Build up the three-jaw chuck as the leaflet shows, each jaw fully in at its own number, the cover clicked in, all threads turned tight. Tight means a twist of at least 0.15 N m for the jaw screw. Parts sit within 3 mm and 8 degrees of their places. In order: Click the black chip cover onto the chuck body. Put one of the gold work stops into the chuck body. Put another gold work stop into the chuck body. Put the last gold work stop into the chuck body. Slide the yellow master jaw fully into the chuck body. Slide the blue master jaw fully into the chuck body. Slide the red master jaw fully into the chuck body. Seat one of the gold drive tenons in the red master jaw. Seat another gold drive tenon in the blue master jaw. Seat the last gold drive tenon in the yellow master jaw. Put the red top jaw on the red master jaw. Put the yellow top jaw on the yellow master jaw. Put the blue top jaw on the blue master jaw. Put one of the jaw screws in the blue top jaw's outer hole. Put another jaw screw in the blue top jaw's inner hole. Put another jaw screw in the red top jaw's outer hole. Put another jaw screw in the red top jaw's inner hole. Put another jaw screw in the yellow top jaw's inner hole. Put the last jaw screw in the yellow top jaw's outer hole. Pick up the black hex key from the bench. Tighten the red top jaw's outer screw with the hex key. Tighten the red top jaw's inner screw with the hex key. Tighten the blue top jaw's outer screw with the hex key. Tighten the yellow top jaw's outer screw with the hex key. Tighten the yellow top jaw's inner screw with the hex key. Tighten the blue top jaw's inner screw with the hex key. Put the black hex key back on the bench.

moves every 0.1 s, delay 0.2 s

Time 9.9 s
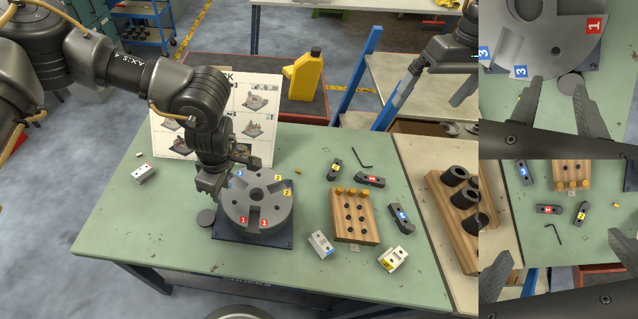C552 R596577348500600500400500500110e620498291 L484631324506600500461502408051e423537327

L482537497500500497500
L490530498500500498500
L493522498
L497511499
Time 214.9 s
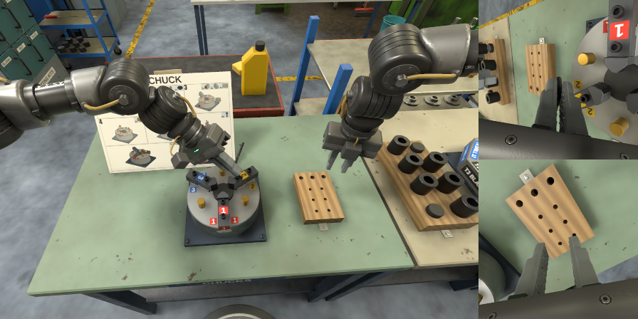C552 R561620338500600500596500471025e612529314 L498615330568570479432571520005e394561319

hold
R499500500
hold
hold
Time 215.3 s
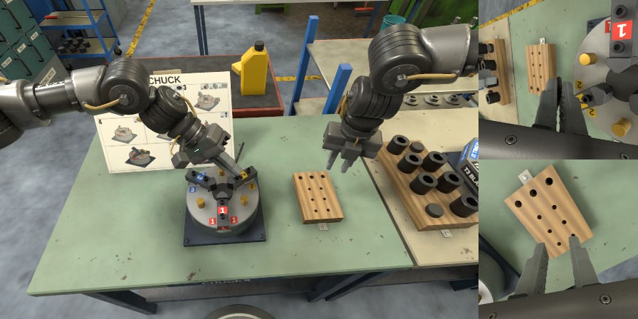C552 R561620338500600500596500471025e612529315 L498615330568571480432571520005e393560319

L500500498500505501500
L499501495501510502500
L497501493502517504500
L496502491503523506500
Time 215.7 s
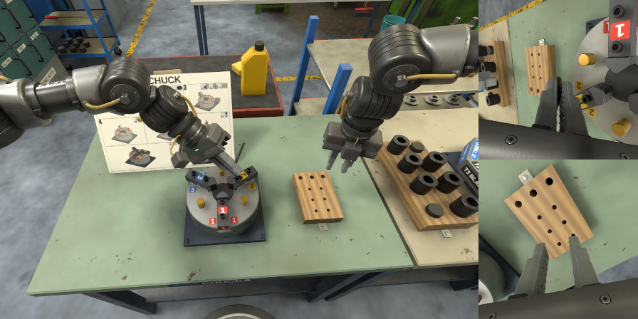C552 R561621338500600500596500471025e612529315 L498615329566571476433570525005e395559320

L495502489504530507500
L494503486505535508500
L493503486507537507500
L492503487508538507500e552462509
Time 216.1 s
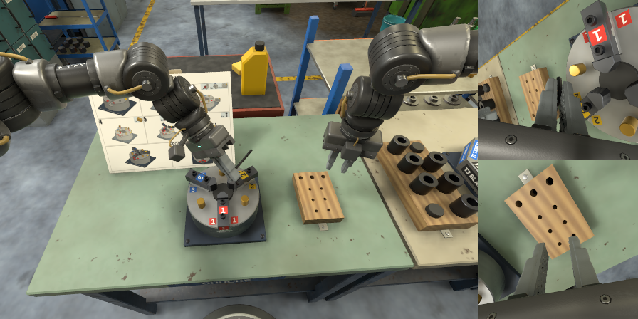C552 R561621338500600500596500471025e612529314 L496616325548578459442563551005e407551325

L492503489508538506500
L492502490509538505500
L493502490510539503500
L493502491510538502500
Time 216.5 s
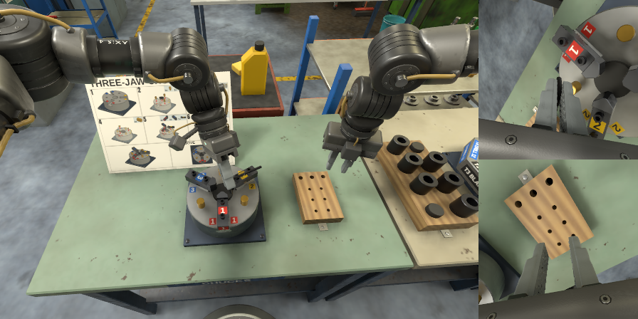C552 R561621338500600500596500471025e612529315 L493617320518585451471552580005e426537328

L493503492510538500500
L494503492510538499500e532475493
L494502493510538498500
L495502493509538497500
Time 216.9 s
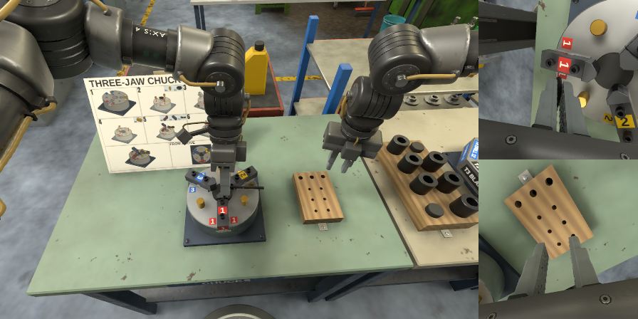C552 R561621338500600500596500471025e612529315 L490618318496591458510542590005e437530327

L496502493509538496500
L497502493508538495500
L498502493507538493500
L498502493506538492500
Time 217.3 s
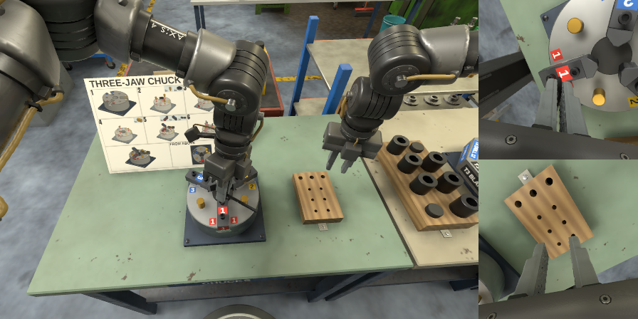C552 R561621338500600500596500471025e612530315 L489619315482596478560528575005e447521323

L499502493505538492500e499486495
L499501493505538491500e497487495
L500501492503538491500
L500501492502536490500
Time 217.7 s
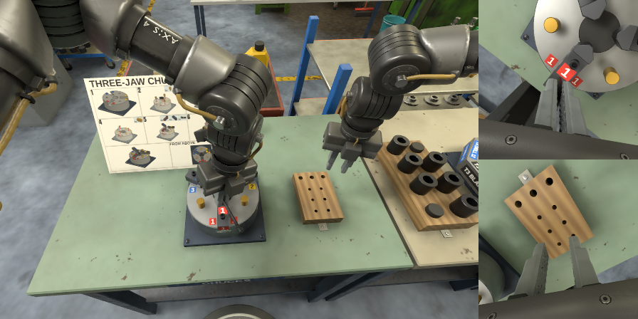C552 R561621338500600500596500471025e612529315 L488620312484598493589517542005e448517322

L500502492500533491500
L500501493500528493500
L500501494499521495500
L501500496499515496500
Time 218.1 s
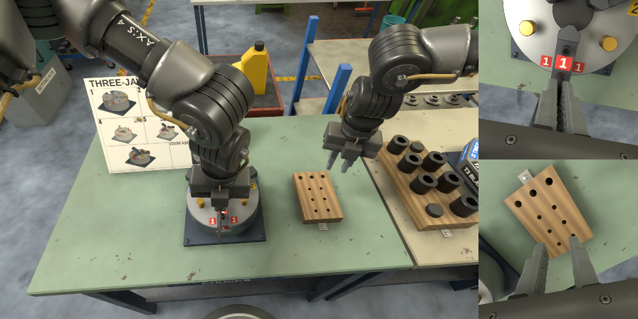C552 R561620338500600500596500471025e612529315 L488620309496600500600504492005e443515322

L501500497
L500500499500503499500
hold
hold
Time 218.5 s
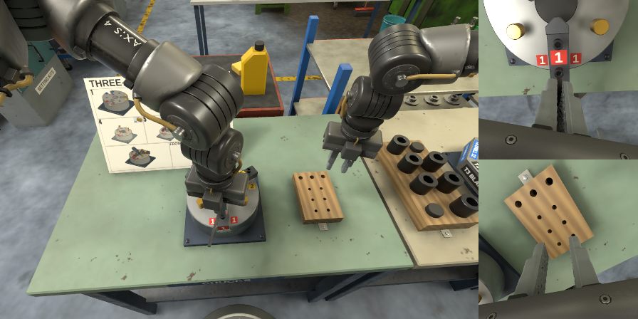C552 R561621338500600500596500471025e612529315 L488621308500600500598500479005e440516322

hold
L501501501494499501500
L502503501488498502500
L501505502483498503500e495513505
L500506502482499503500e500513504
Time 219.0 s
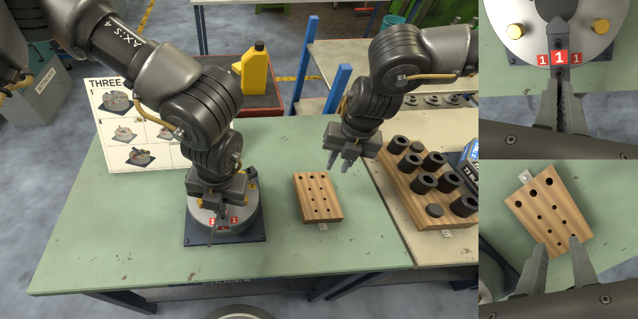C552 R561621338500600500596500471025e612529315 L488621308499600498598500479005e440516323

L500506502487499503500
L501505500
L500504499
L500503499
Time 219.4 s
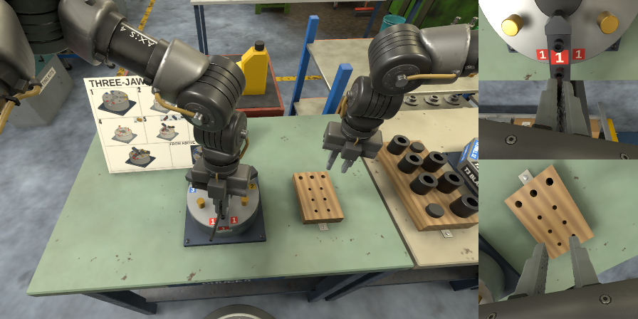C552 R561621338500600500596500471025e612529314 L489623309495597476598500481005e440521324

L499502501
L500502502501500499500
L500501501506500498500
L500500499512500498500
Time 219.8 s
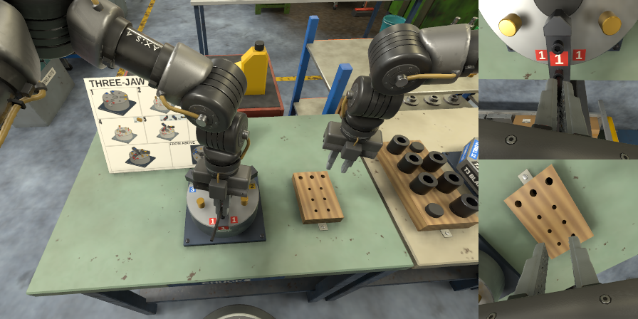C552 R561620338500600500596500471025e612529315 L489624309495597476598500481005e440522325

L500500498517500497500
L500501498516500497500
L500502498512500498500
L499503499506501499500
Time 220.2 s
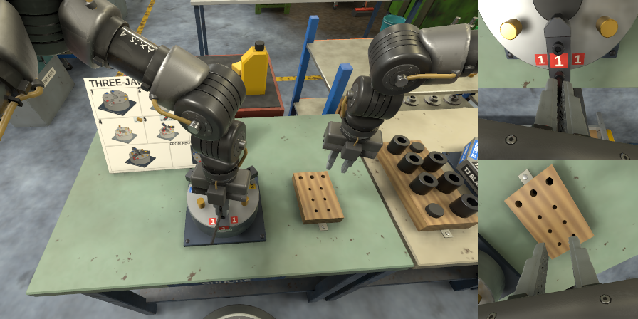C552 R561620338500600500596500471025e612529315 L489625309498600492598500481005e440519324

L499503499
L500502499500500500500
hold
hold
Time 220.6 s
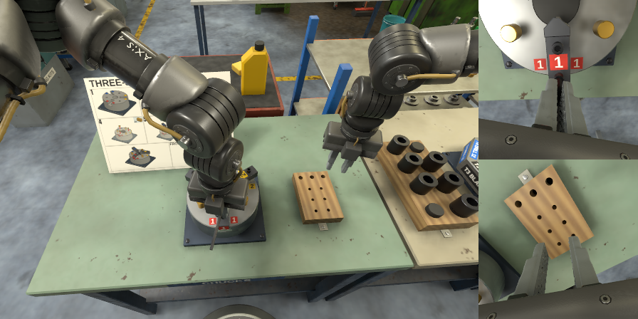C552 R561620338500600500596500471025e612529315 L489625308500600500598500480005e442519324

hold
L500500500500500500511
hold
hold
hold
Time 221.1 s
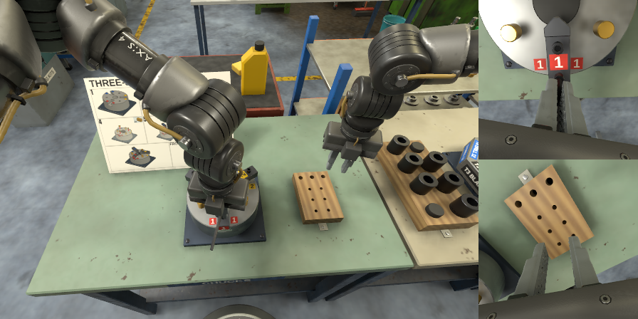C552 R561621338500600500596500471025e612529315 L489625308500600501598500481007e442519324

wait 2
L501499506
L503497517
L513496519
L528496509
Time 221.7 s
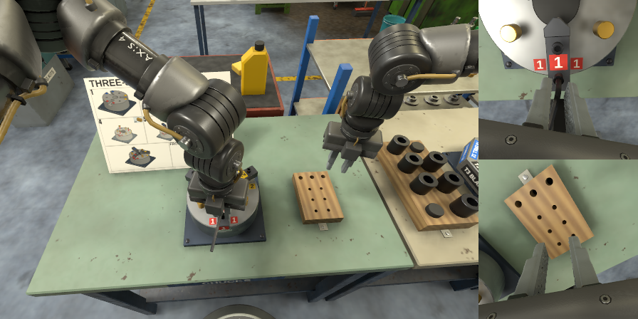C552 R561620338500600500596500471025e612529315 L489625309500600500598500481016e442519324

L530498488500500500484
L518499467e526497495
L496500458e511496497
L480500461e500495499
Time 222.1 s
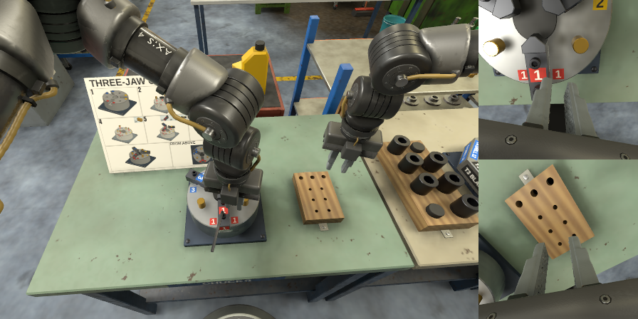C552 R561621338500600500596500471025e612529314 L498624310500600500598501481006e450519322

L477500475
L486500488
L496500497499500500500
hold
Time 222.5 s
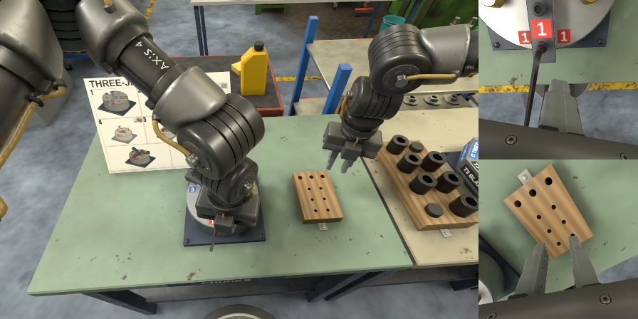C552 R561621338500600500596500471025e612530315 L492624298500600501598500481000e450518322

hold
L490500499
L477501501
L466501511
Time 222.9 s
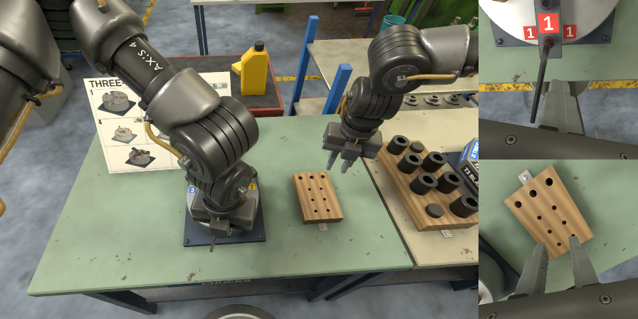C552 R560621338500600500596500471025e611530315 L492624297500600500598500481000e448518322

L463500524
L474500541500499500500
L493500552500497500500e474501500
L521500549500496500500
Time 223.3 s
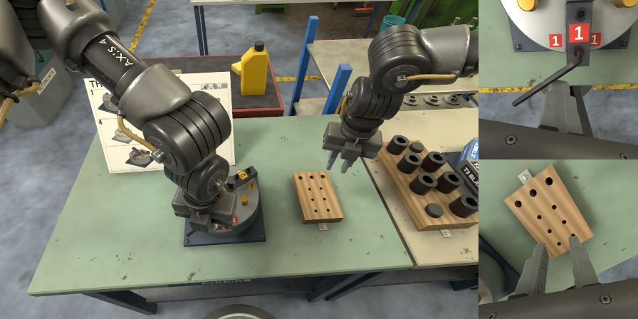C552 R561621338500600500596500471025e612530315 L481625301500600500598500481000e437519324

L543500535500496500500
L555500506501496501500
L553500479501495501500
L532500454501495500500
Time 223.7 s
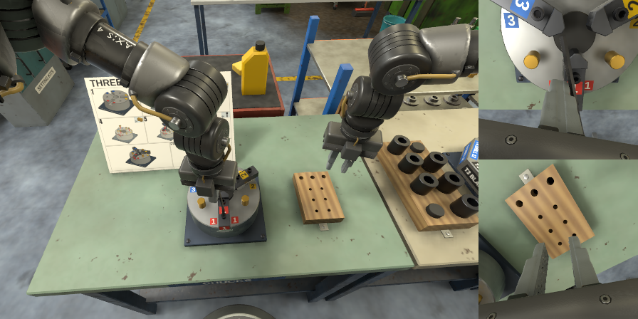C552 R561620338500600500596500471025e612529314 L489625319500600499599500486000e441520324

L504500444500496499500e520498496
L473500452500496499500e496495499
L452500470500496499500
L445500501500495500500
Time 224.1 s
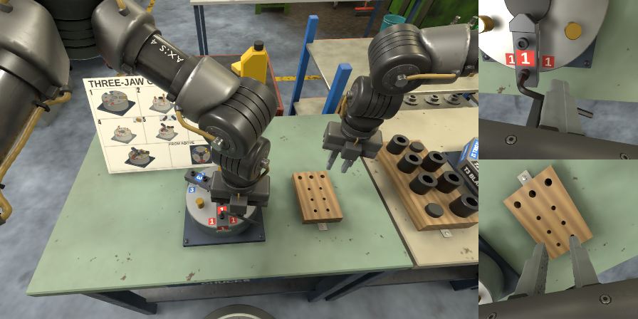C552 R560621338500600500596500471025e611529315 L497625303500600500600501492000e450520323

L451501526499495500500
L474501547499496500500
L500501555499496500500
L530500545500496501500e517502501
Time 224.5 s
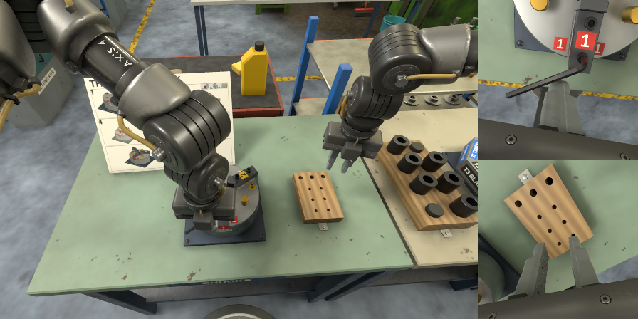C552 R561620338500600500596500471025e612529315 L481625303500600500600500497000e436520324

L550500525501496501500e543502500
L556499494501496500500e554501497
L548499468501495500500
L521500449500495500500
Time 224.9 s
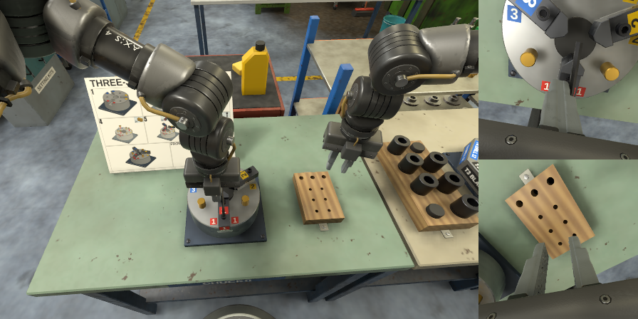C552 R561621338500600500596500471025e612529314 L491625319500600500600500503000e442522324

L492500445500496500500
L462500458500496499500
L447500480500496499500
L446501512500495500500e445497505
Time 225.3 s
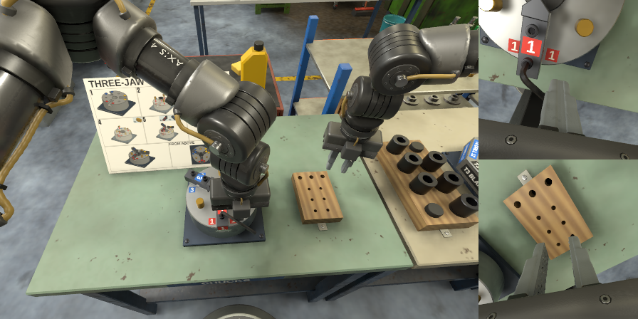C552 R560621338500600500596500471025e611529315 L498625304499600500600501509000e450522323

L458501536499496500500e445498501
L485500553500496500500
L512500554500496500500
L541500538500495501500
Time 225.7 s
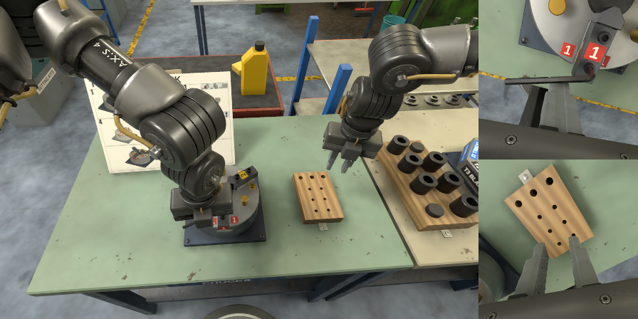C552 R561621338500600500596500471025e612529315 L479625307500600500599500515000e430522325

L555500513500495501500
L554500481500496500500
L537500458501496500500e544501495
L507500446501496500500e525498496
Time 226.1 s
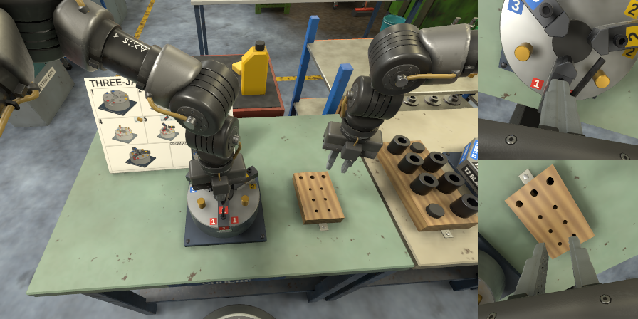C552 R561621338500600500596500471025e612529314 L493625318499600499598501521000e444524325

L480500448501496500500e505497499
L455500468500496499500e475498503
L445500493499496499500e453497504
L450500524499495500500e441499504
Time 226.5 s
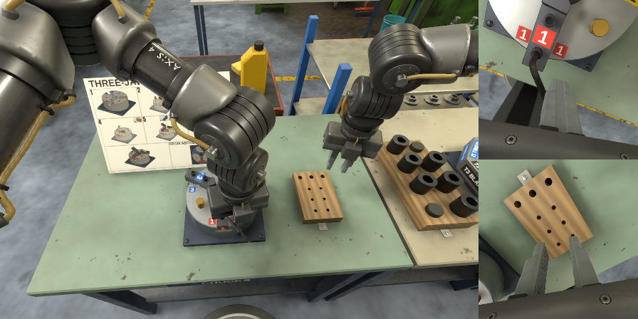C552 R561621338500600500596500471025e612529315 L494625300499600501596500526000e447523325

L467501544499495500500e448502501
L497501553500495500500
L524500548500496501500
L548499528500496501500
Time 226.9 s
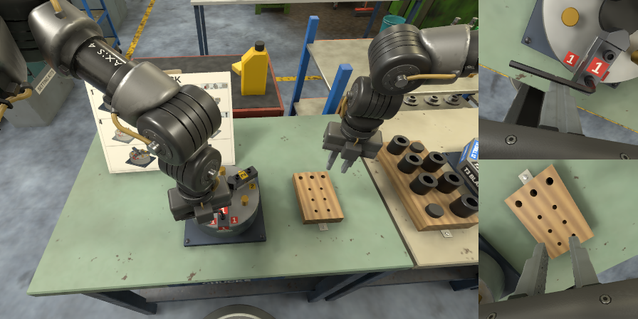C552 R561621338500600500596500471025e612529314 L479626309500600500595500532000e429524325

L557500502500496501500
L548500471501496500500
L529500452501496500500e541501495
L505500450e523499496
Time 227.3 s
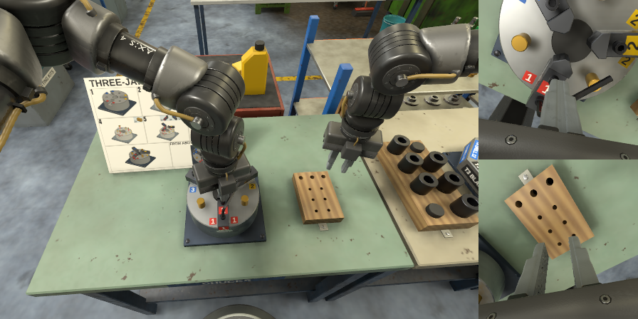C552 R561621338500600500596500471025e612529314 L495626317499600499593501538000e445526325

L490500461e507499499
L488500479e499499500
hold
hold
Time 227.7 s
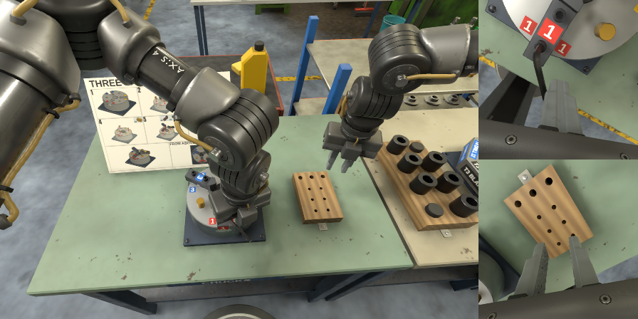C552 R561620338500600500596500471025e612529315 L498626302499600500592500540000e451526325

hold
L500500499
hold
hold
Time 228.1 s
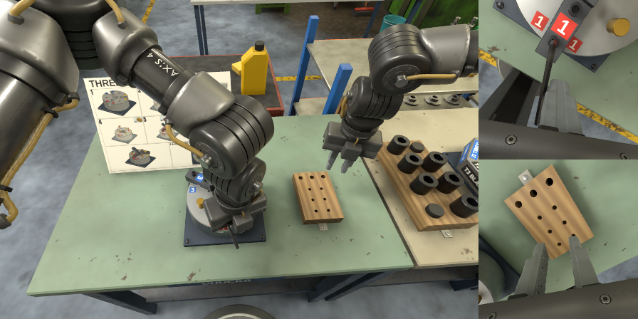C552 R561621338500600500596500471025e612529314 L497626300499600500592501540000e450525324

hold
hold
L507497503
L512493505500500500518
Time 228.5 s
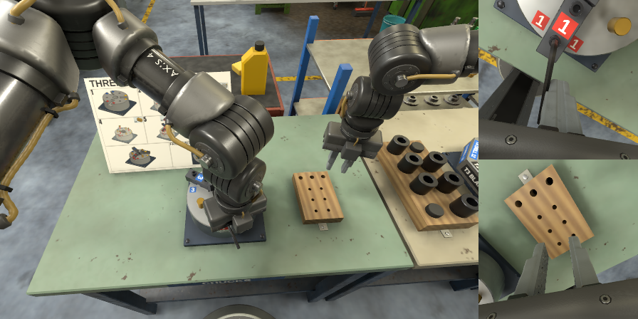C552 R561621338500600500596500471025e612529314 L497626300499600500592500540000e451525324

L510486505
L501482503
L487485508502498500500
L476493513504497501500
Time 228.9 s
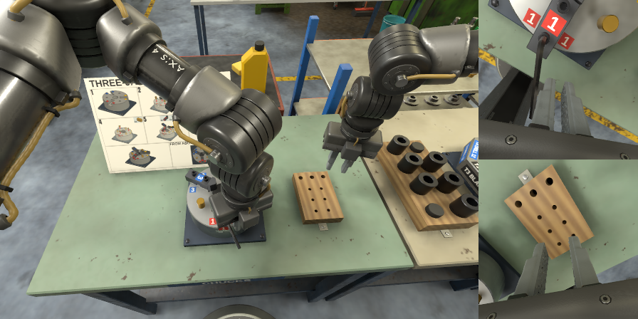C552 R561621338500600500596500471025e612529315 L500623301499600500592501540016e452524323

L472500516504497501500
L476505514503498501500
L486511509502498501500
L495515503
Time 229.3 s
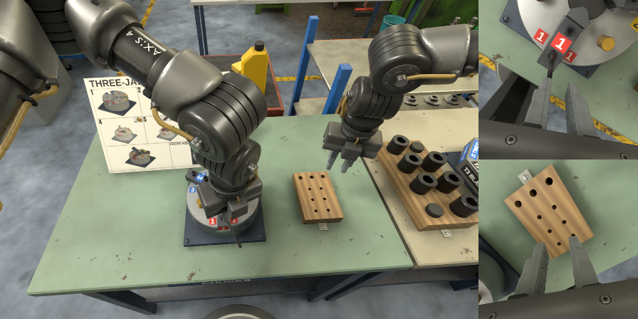C552 R561621338500600500596500471025e612529315 L493620305499600504590500543018e445520324

L500515500
L500513499
L500508500
hold
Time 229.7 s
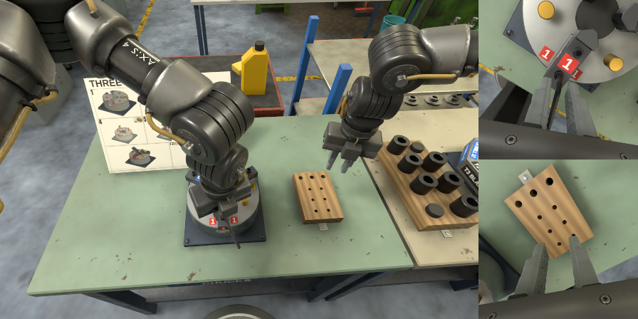C552 R561621338500600500596500471025e612529315 L489625308498600505590500544018e443525325

hold
hold
hold
hold
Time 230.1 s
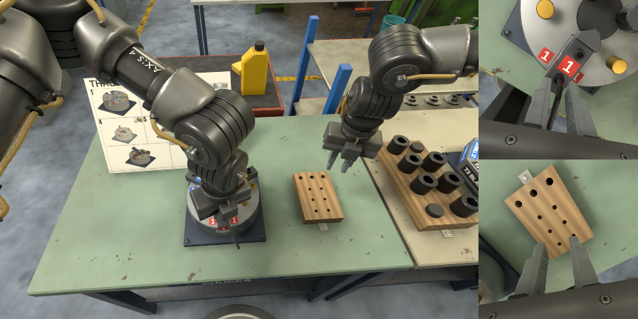C552 R561621338500600500596500471025e612529314 L489627308498600505590500544018e444526325

L500500500500500500482
hold
hold
hold
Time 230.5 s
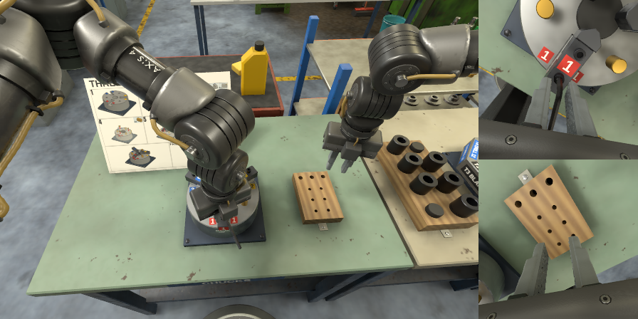C552 R561621338500600500596500471025e612529315 L489627308498600505590500544018e444526325

hold
hold
L500500500500501500500
L499500500498513499500e496497499
L499501500496528499500
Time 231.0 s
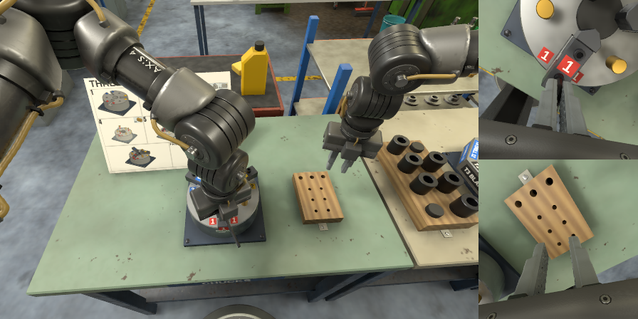C552 R561621338500600500596500471025e612529315 L489627308498600505590500544005e444526325

L498502501496539499500
L498502501496542499500
L498502501497542500500
L498502501498543500500
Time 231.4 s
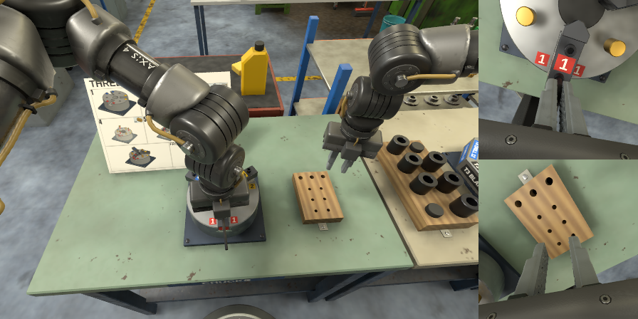C552 R561621338500600500596500471025e612529315 L489627308500600502600500509005e442525326

L499502501499543500500
L499502501499544500500e500497499
L499502502500544500500
L499502502500543500500
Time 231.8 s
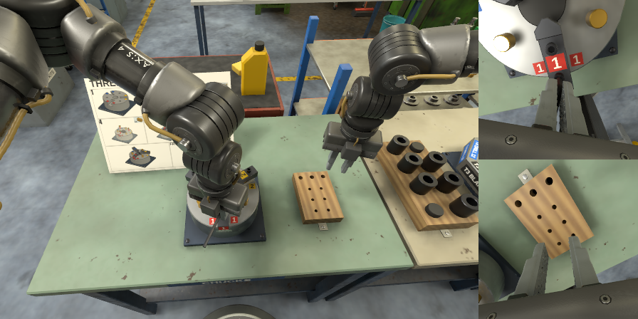C552 R561621338500600500596500471025e612529315 L488627308500600500586500449005e440525326

L500502502500532500500
L501502502499517500500
hold
hold
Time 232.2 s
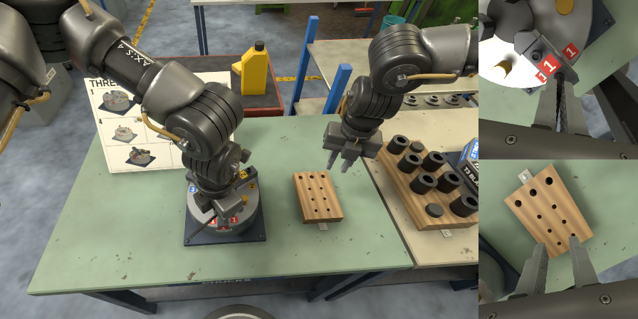C552 R561620338500600500596500471025e612529315 L488627308499600500559501419007e440523325

L501501502500488499500
L501499502500477499500
L501495502500480499500
L501491503500490500500
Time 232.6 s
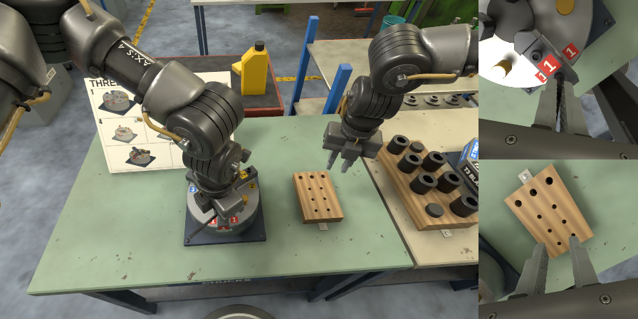C552 R561620338500600500596500471025e612529315 L488627308500600500570500428005e440524326

L500488507500492500500e498487496
L500487511500489500500e496487496
L499489516500485500500
L499493519500484500500
